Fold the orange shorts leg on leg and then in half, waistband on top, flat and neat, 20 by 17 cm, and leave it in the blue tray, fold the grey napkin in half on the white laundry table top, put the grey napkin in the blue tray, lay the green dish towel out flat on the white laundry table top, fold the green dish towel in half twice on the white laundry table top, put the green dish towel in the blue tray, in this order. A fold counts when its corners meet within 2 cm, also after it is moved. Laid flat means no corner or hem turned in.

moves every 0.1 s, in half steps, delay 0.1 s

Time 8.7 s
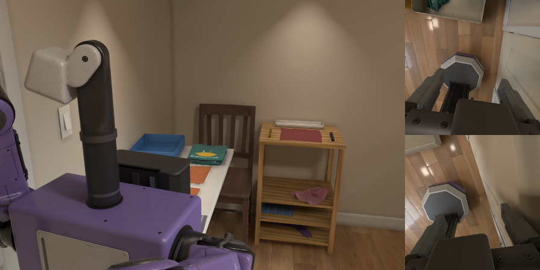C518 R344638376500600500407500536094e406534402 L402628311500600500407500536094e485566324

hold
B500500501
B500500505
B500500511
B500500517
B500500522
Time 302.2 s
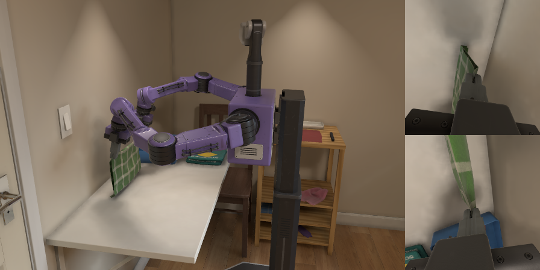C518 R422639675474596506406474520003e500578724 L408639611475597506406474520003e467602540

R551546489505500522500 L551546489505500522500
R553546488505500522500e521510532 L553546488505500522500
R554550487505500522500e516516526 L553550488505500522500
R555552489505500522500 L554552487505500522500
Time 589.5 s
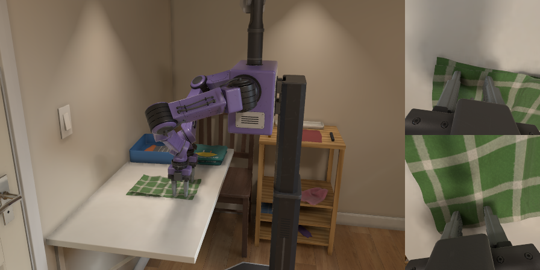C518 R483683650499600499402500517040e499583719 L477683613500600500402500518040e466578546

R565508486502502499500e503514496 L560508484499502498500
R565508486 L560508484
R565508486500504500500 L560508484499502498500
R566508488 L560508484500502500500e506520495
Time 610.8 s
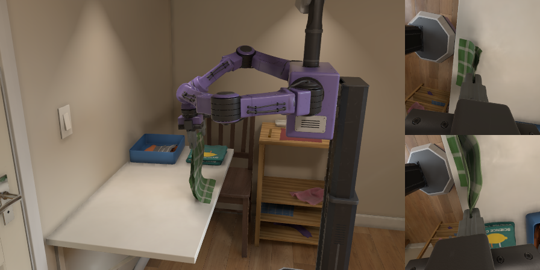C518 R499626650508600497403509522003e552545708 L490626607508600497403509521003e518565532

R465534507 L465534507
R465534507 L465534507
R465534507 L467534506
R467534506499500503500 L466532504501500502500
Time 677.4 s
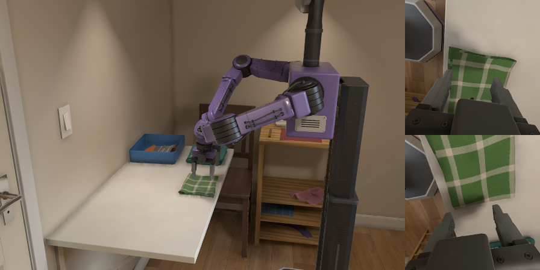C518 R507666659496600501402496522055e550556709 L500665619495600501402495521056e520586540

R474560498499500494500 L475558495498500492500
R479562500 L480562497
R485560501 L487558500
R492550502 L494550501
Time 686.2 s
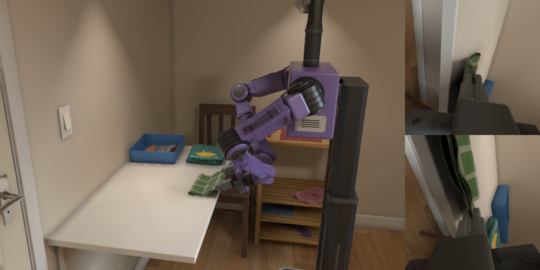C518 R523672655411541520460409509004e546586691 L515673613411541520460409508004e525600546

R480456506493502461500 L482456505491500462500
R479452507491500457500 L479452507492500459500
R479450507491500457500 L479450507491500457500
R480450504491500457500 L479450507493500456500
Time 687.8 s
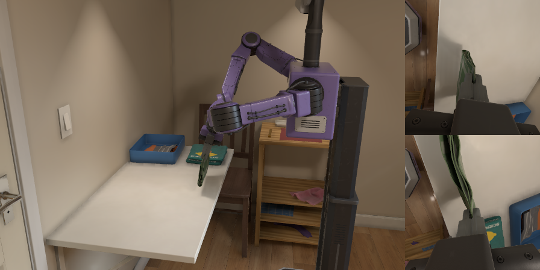C518 R507640661471595507406470516004e558529706 L501640618471595507406470516004e519573532

hold
hold
hold
hold
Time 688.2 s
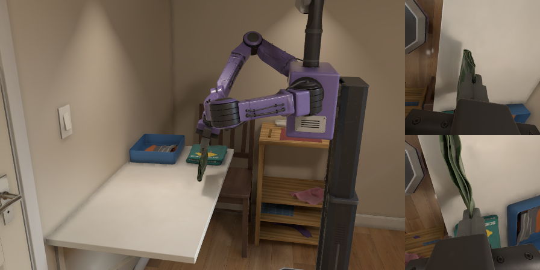C518 R505636663476597505404475513004e560529709 L500636620476597505404476513004e518571534

hold
hold
L498502501
hold
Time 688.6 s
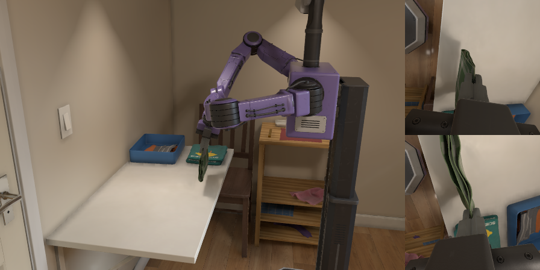C518 R505636663476597505404475513004e560529709 L500636620476597505404475513004e518571534

hold
hold
hold
hold
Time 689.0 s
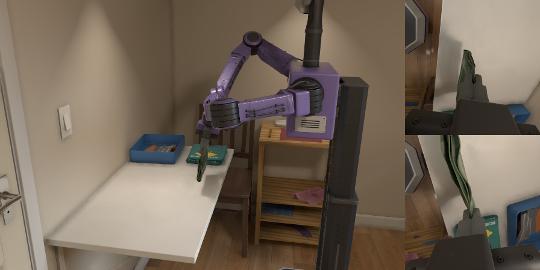C518 R505636663476597505404475513004e560529709 L499636620476597505404475513004e518571534

hold
L500500500500498500509
hold
L499500498500500500509
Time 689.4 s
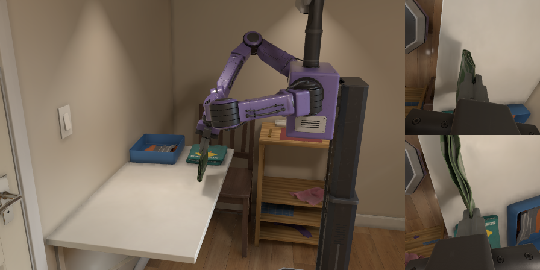C518 R505636663476597505404475513004e560529709 L499636620476597505404475513005e518571534

L500500496
hold
L500500496
L499500494
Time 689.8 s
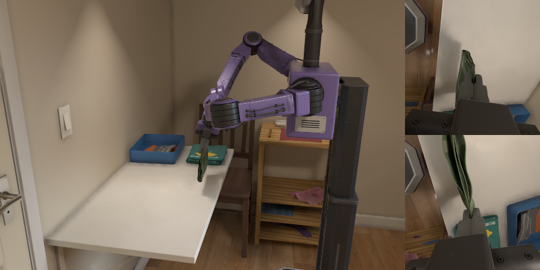C518 R505636663476597505404475513004e560529709 L499636620476597505404475513005e518571534

L499500494
R501500502 L499500494
hold
L500500496
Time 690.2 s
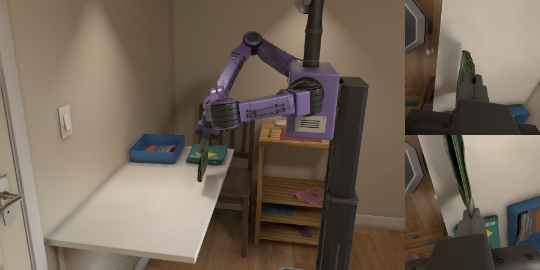C518 R505636663476597505404475513004e560529709 L499636619476597506404475513005e518571533

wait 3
L500500496
hold
L499500494
L499500494
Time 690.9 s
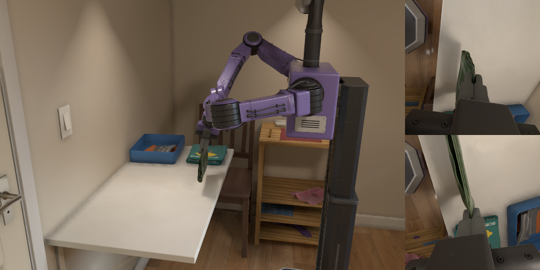C518 R505636663476597505404475513004e560529709 L499636618476597506404475513005e518571532

L501500493
L501500493
hold
L499500494
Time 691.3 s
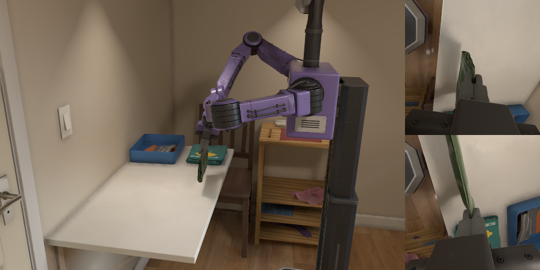C518 R505636663476597505404475513004e560529709 L499636618476597506404475513005e519571532

Le502506499
hold
hold
hold
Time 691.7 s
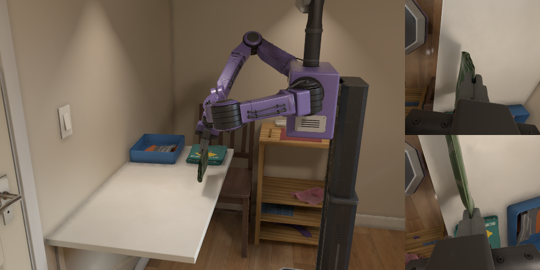C518 R505636663476597505404475513004e560529709 L499636618476597506404475513005e519571531

hold
L500500496500498500490
hold
L500500500
L501500502
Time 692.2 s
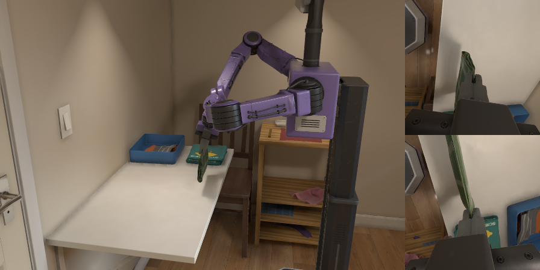C518 R505636663476597505404475513004e560529709 L499636617476597506404475513004e519572531

hold
hold
L500500500
hold
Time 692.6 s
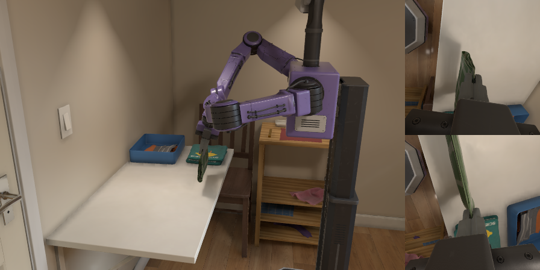C518 R505636663476597505404475513004e560528709 L499636618476597506404475513004e519572532

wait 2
R490492515500496500500 L499490512498496501500
R481484528500490500500 L497482524498490501500
R471476540500486500500e520512537 L495474534498486501500
R469474544502486499500e520514539 L493474538499484498500
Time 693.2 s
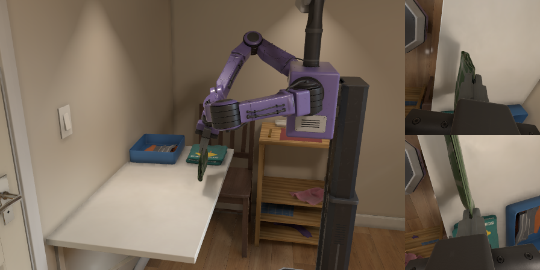C518 R504635664475597504404475511004e561529711 L499635619476597505404475511004e518571534

R469474544502484499500e519514535 L494474539499484498500
R469474539502484499500 L493474538500484500500
R464478539500484500500 L490478537501482502500
R460484539500484500500 L486482537501482502500
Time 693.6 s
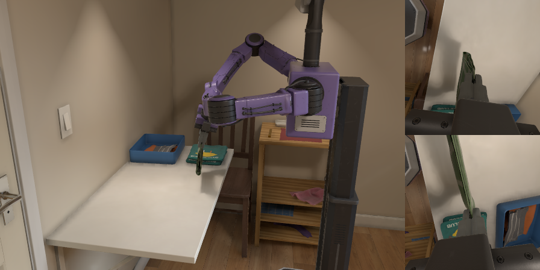C518 R498631671475597502403475502004e564531717 L498631626476597502403476502004e516569541

R455488539501484502500 L484488538500482500500
R453490540501482502500 L482490539498482501500
R453490540501482502500 L482490539499482503500
R454490538501482502500 L482490539499482503500
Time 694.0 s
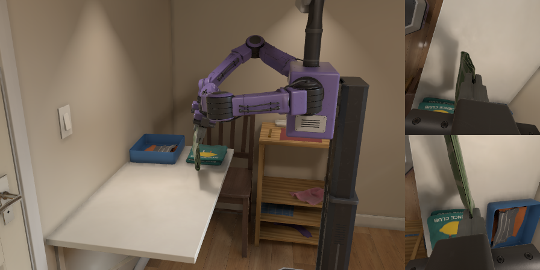C518 R491628678475597500403475492004e565534720 L495628633475597500403475492004e515568549

R454490538501482502500 L482490539501482502500
R458490536501484502500e498528513 L484490538501484502500
R468494526 L487494527501488502500
hold
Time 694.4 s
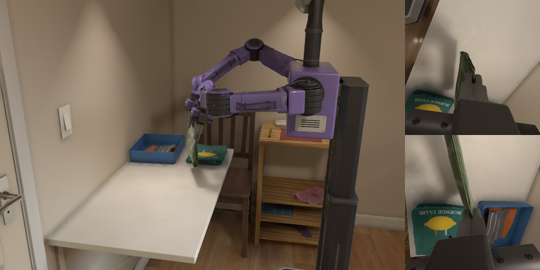C518 R484627684475597497405475482004e564538722 L492627639474597497405474483004e515567558

R496498505501498502500
hold
L503498496
hold
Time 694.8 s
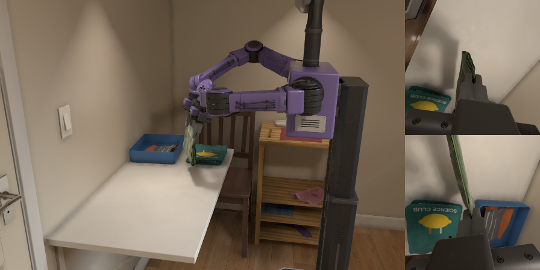C518 R482626686474597496406474480004e565540723 L491626641474596497406474480004e515567560

R498500501 B501500499
B506500496
B516500490
B528500483
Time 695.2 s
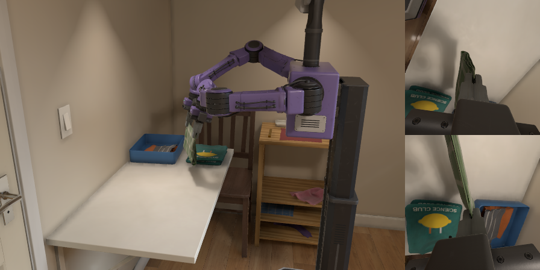C518 R482626686474596496406474480004e564540723 L491626642474596497406474480004e514567560

L493504499 B539499477
L492506502 B548499472
B556498467
B562498464
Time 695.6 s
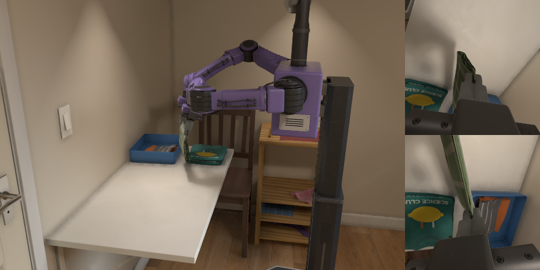C518 R472626698474596498405474486004e557540730 L479626653474596499405474486004e497567570

B566498461
B569498461
R499500503 B570497459
B569497460
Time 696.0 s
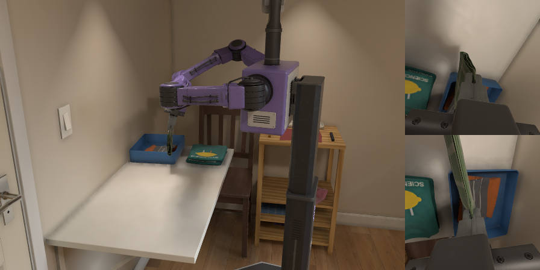C518 R456626720474596501404474496004e544540743 L458626674474596502404474496004e468567590

B565498463
B560498467
B554498469
B546498473
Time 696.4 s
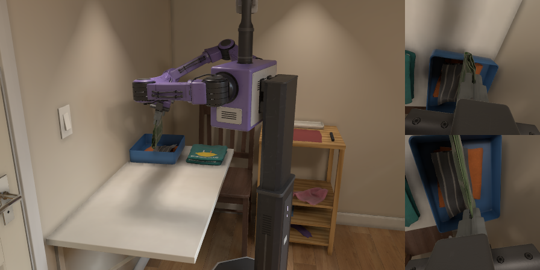C518 R443626745474597503404474507004e533540757 L440627699474597504404474507004e440567614

B536499480
B525499487
R503496496 B513499493
L504496491
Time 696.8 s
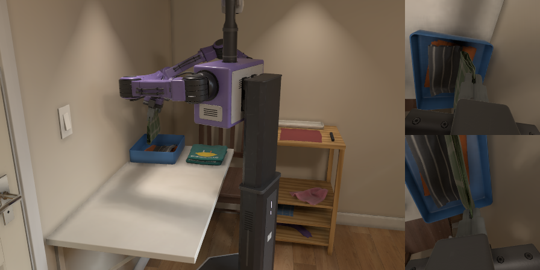C518 R436627760475597505404474513004e528540766 L430627715475597506404474513004e426567629

hold
hold
hold
hold
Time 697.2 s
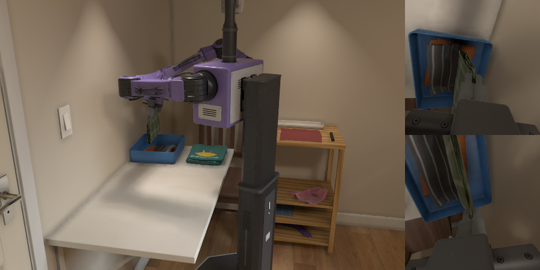C518 R437626759474596506404474513004e527540767 L431626714474596506404474513004e425567630

hold
hold
hold
R502498499500500500500 L502498499500500500500 B500500500
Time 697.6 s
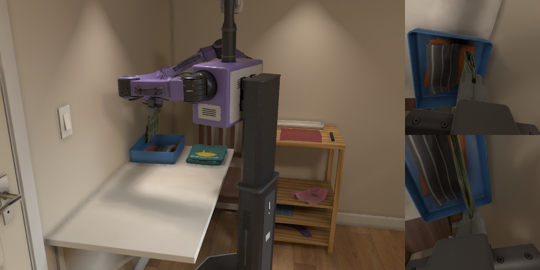C518 R436626760474597505404474513004e527540767 L430626715474596506404474513004e425567630

R500500500 L500500500
hold
hold
hold
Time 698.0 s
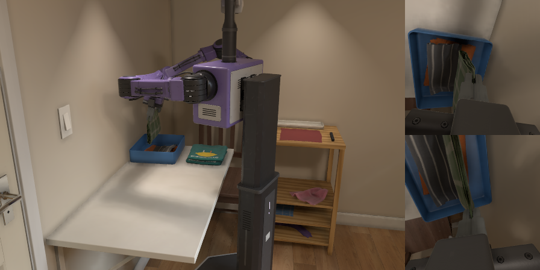C518 R437626760474597505404474513004e527540767 L430626715474596506404474513004e425567630

hold
hold
hold
hold
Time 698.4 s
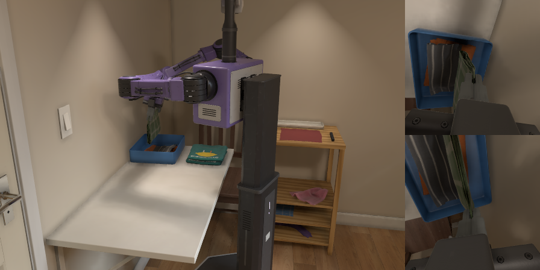C518 R437626760474597505404474513004e527540767 L430626715474596506404474513004e425567630

hold
hold
hold
hold
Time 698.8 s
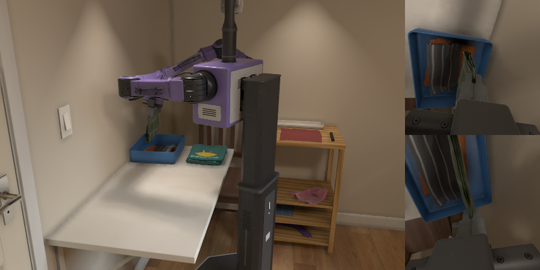C518 R436626760474597505404474513004e527540767 L430626715475596506404474513004e425567630

hold
hold
R488506502502500504500 L487506500500500504500
R475512504502502508500 L474512502500500509500
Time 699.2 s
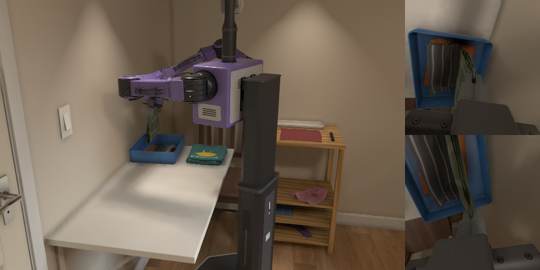C518 R436626760474597505404474513004e527540767 L430626715475596506404474513004e425567630

R464518505502502512500 L462518504502502512500
R461520507503502514500 L458520506502502512500
R461520507503502514500 L458520506503502514500
R463520506503502514500 L460520505503502514500
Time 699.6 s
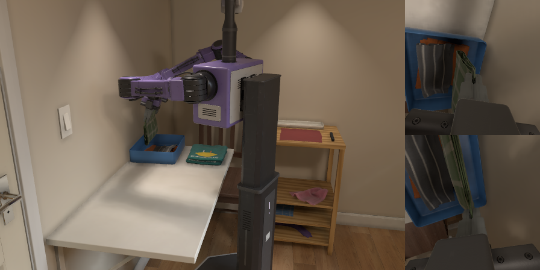C518 R432629761469595506406469513004e525542766 L425629716469595507406468513004e425568630

R469524505502502512500 L466524504502502512500
R473530505501502511500 L470530502501502511500
R475534504500502509500 L472534503501502511500
R478536505500502509500 L475536504501502511500
